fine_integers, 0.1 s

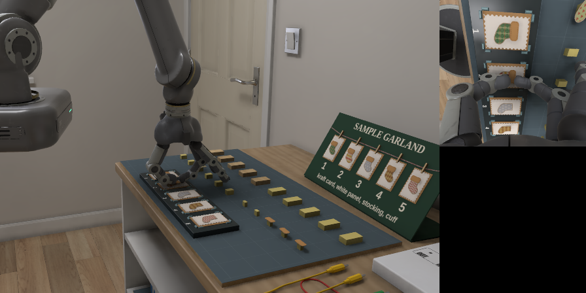R 408 138 30, 1 11 -99, 96 27 4, 5, tips 0 -16 158, 30 114 165, 0 13 160, -30 115 165. Base. Camera 334 -977 427, 15 95 -26, 99 -15 2
40786,13775,2974,-18569,-24547,-1405,496,0,-1573,15826,3034,11411,16524,0,1253,16014,-3034,11476,16511,0,0,0

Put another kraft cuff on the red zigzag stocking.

40783,13781,2951,-18566,-24548,-1405,1113,0,-1927,15821,3034,11335,16543,0,1606,16009,-3034,11465,16520,-2,1,3
